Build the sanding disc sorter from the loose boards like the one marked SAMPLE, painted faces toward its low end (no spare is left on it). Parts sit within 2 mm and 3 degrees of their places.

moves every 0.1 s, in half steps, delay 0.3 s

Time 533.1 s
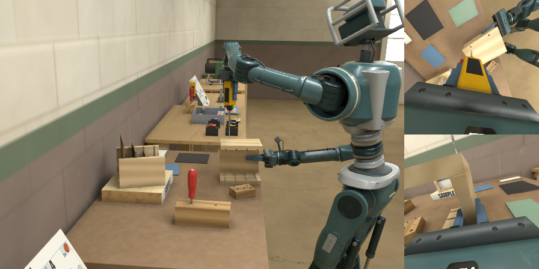C515 R550648713400500502502500600018e677631701 L530579711501600500570500428042e539540638

L504500499
L507504501
L510508501
L510512501
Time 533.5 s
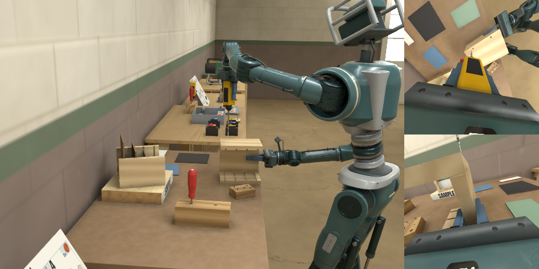C515 R550648713400500502502500600018e677631701 L529579712500600501570500428042e540540639

L506512500
L504510499
L501512499
L501516499
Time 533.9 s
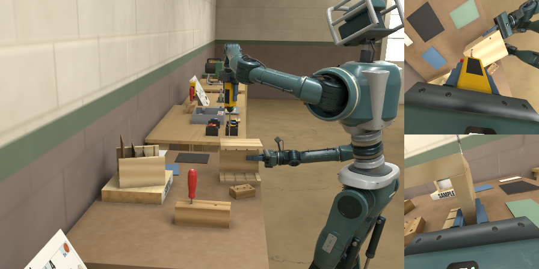C515 R550648713400500502502500600018e677631701 L531581713500600501570500428042e539541639

L500516500
L500510500
L501504499
hold
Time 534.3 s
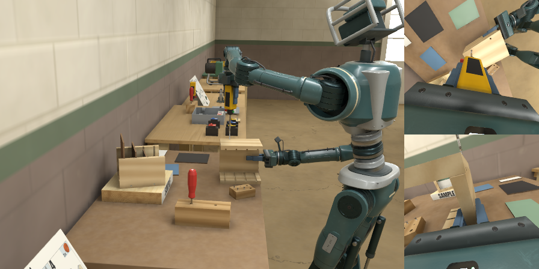C515 R550648713400500502502500600018e677631701 L531585713500600501570500428042e539543638

hold
hold
L500500500
L500504500
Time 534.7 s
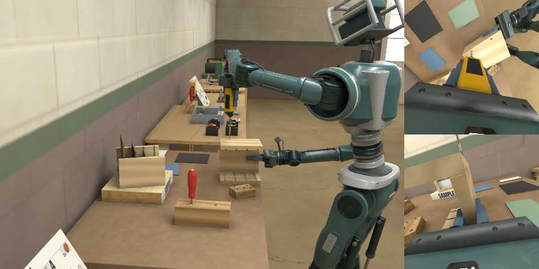C515 R550648713400500502502500600018e677631701 L531587713500600501570500428042e538544638

L501510499
L501512499
L500516500
L500522500
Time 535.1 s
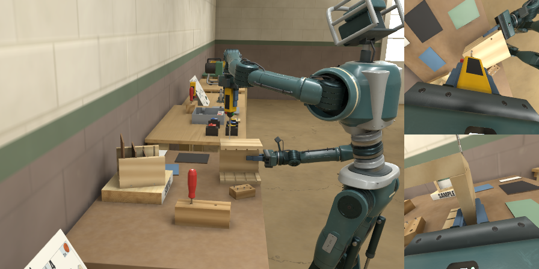C515 R550648713400500502502500600018e677631701 L531587713500600501570500428042e538544638

L500526500499500501500
L499528499
L499530499
hold
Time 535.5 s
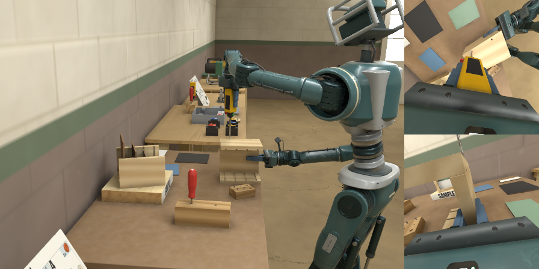C515 R550649713400500502502500600018e677632700 L531588713500600501570501428042e538545638

L497532500
hold
hold
hold
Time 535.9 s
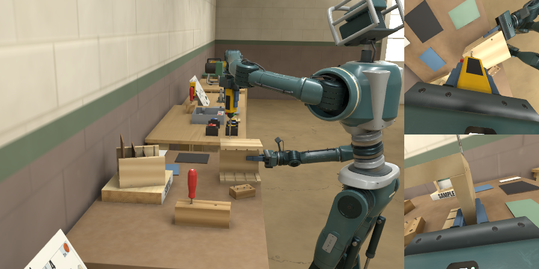C515 R550649713400500502502500600018e677632700 L531588713500600501570501428042e538545638

L497530497
L497530497
L496532499
hold
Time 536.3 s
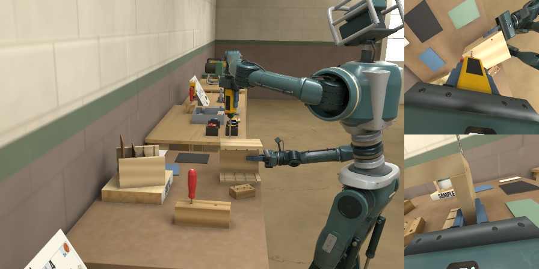C515 R550649713400500502502500600018e677632700 L531588713500600501570501429042e538545638

hold
L497530500
L497532500
hold
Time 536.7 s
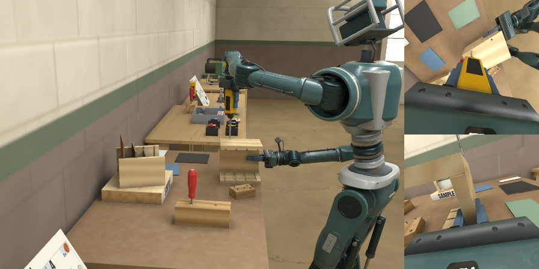C515 R550649713400500502502500600018e677632700 L531589713500600501570501429042e538545638

hold
L497532497
hold
hold
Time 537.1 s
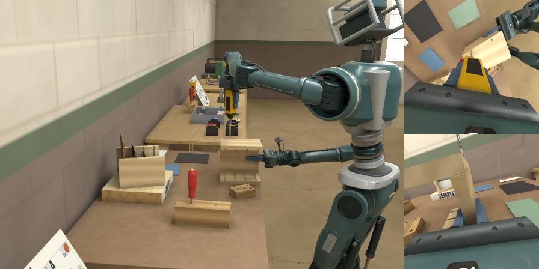C515 R550649713400500502502500600018e677632700 L531589713500600501570501429042e538545638

L497532500
hold
hold
hold
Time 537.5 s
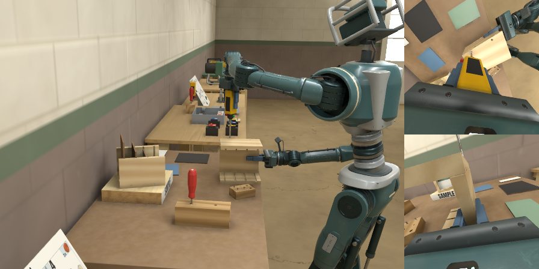C515 R550649713400500502502500600018e677632700 L531589713500600501570501429042e538546638

L496532499
hold
L499532499
hold
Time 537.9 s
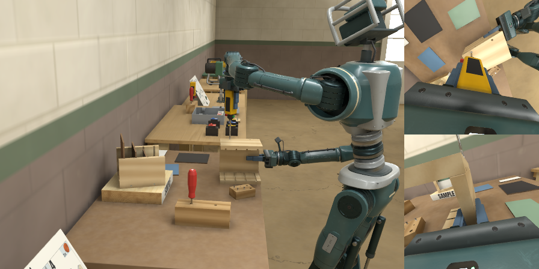C515 R550649713400500502502501600018e677632700 L531590713500600501570501429042e538546638

hold
L496532499
hold
hold
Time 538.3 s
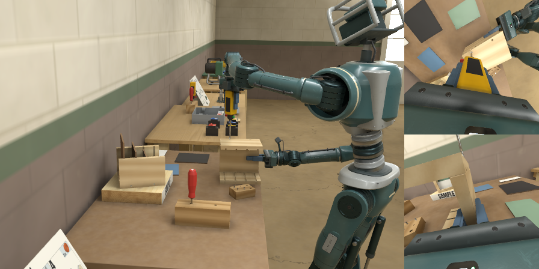C515 R550649713400500502502501600018e677632700 L532590713500600501570501429042e538546638

hold
L499532499
hold
hold
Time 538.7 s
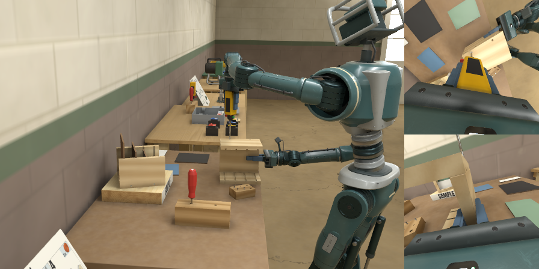C515 R550649713400500502502501600018e677632700 L531590713500600501570501429042e538546638

L497532500
hold
hold
L497532497
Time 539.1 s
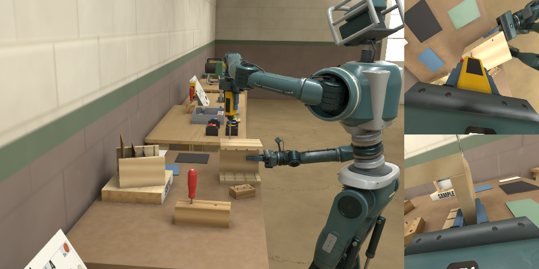C515 R550649713400500502502500600018e677632700 L531591713500600501571501429042e538546638

hold
hold
L497532500
hold
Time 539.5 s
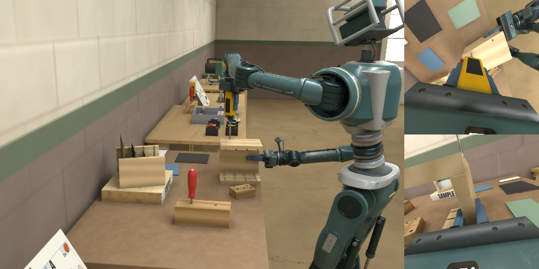C515 R550649713400500503503501600018e677632700 L531591713500600501571501429042e538546638

hold
hold
hold
hold
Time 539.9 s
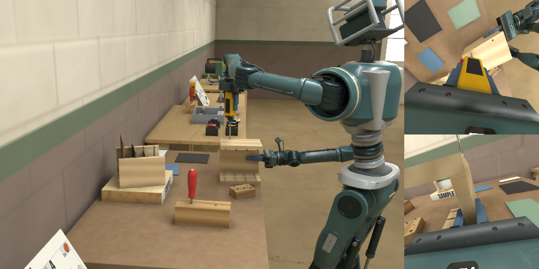C515 R550649713400500503503501600018e677632700 L531591713500600501571501429042e538547638

L499530499
L499532499
hold
hold
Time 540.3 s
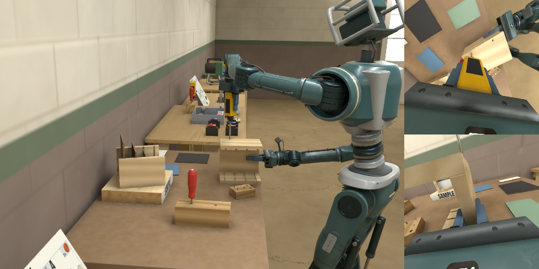C515 R550649713400500503503501600018e677632700 L531592713500600501571501429042e538547638

L497532500
hold
hold
hold
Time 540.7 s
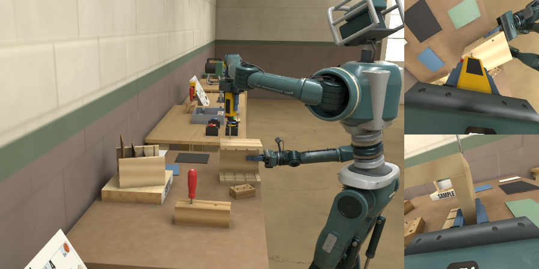C515 R550649712400500503503501600018e677632700 L531592713500600501571501430042e538547638

hold
L497534497
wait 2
L497532500
hold
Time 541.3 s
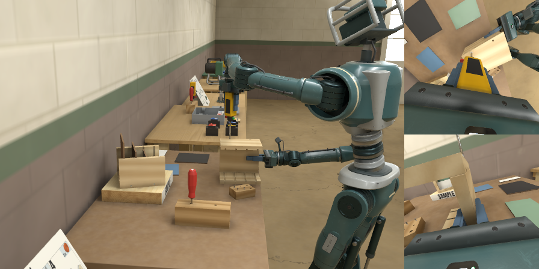C515 R550649712400500503503501600018e677632699 L531592713500600501571501430042e538547638

hold
L499526499
L497518497
L497504489
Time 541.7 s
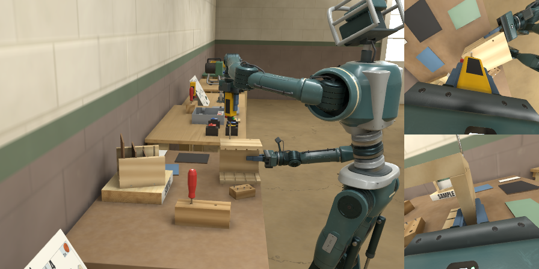C515 R550649712400500503503501600018e677632699 L531592713500600501571501430042e538547638

L499492476
L501484448
L504482417
L505486401
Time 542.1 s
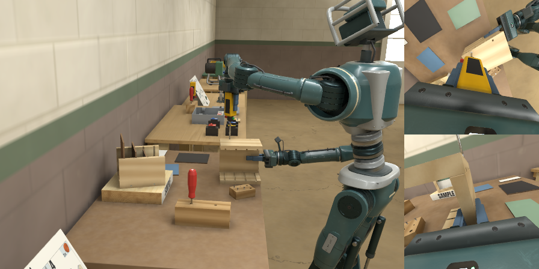C515 R550648713400500502502500600018e677632700 L531592712500600502570501429042e537547637

L507490397
L505492393499502499500
L507494394
L507506402
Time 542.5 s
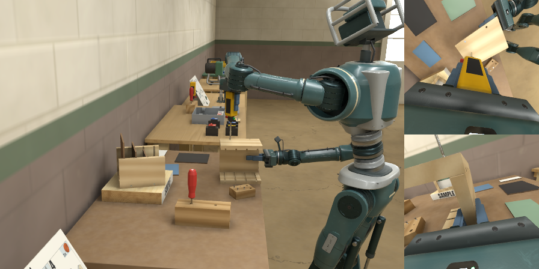C515 R550648713400500502502500600018e677631701 L531589698499600501570501428042e531546623

L505522412497500500500
L504550428
L503574443
L503588452
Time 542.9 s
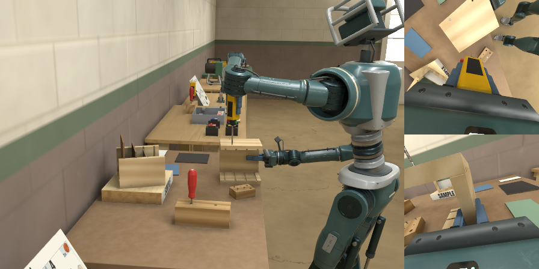C515 R550648713400500502502500600018e677631701 L532589677499600501569501428042e527547602

L501590456500502500500
L503590455e508530455
L504580459e508522463
L503558469
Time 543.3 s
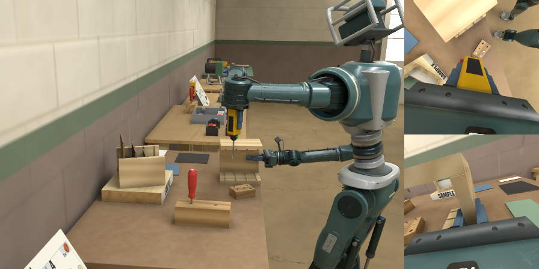C515 R550648713400500502502500600018e677631701 L532603664499600500569500428042e527554589

L503538477
L501514490499500501500
L501504496
hold
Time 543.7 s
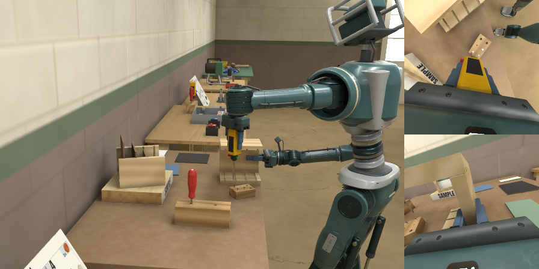C515 R550648713400500502502500600018e677631700 L532621656500600500568500427042e528560580

hold
L503498503
L507500504
L507502504
L504504501
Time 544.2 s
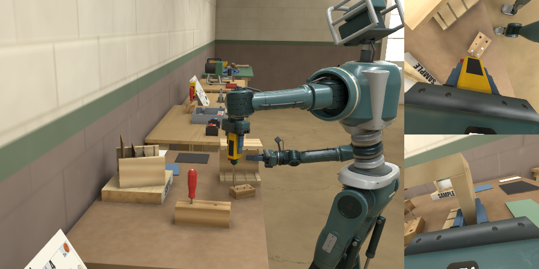C515 R550648713400500502502500600018e677631701 L532623654499600499568500427042e528560580

L503508500
L501512501
L500512500
L501516499
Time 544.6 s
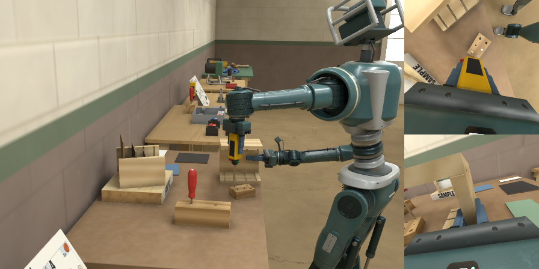C515 R550648713400500502502500600018e677631701 L533624655499600499568500427042e528561580

L501516499
L501516499
hold
hold
